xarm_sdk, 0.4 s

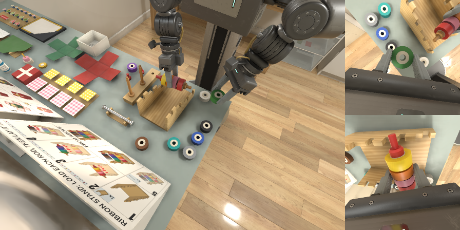R 496 37 924, 17 24 -96, -96 -19 -22, 48. L 499 230 982, 32 -32 -89, -71 -70 0, 47. Camera 903 304 1437, -45 -29 -84, -58 81 3
right.set_servo_cartesian([495.6, 36.6, 924.3, -167.1, 11.4, -76.0])
right.set_gripper_position(369)
left.set_servo_cartesian([499.4, 229.5, 982.2, -179.8, -26.7, -45.3])
left.set_gripper_position(361)

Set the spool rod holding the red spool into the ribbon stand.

right.set_servo_cartesian([500.4, 45.6, 898.8, -170.1, 9.8, -85.1])
right.set_gripper_position(295)
left.set_servo_cartesian([499.3, 229.0, 982.4, -179.8, -26.7, -45.3])
left.set_gripper_position(291)
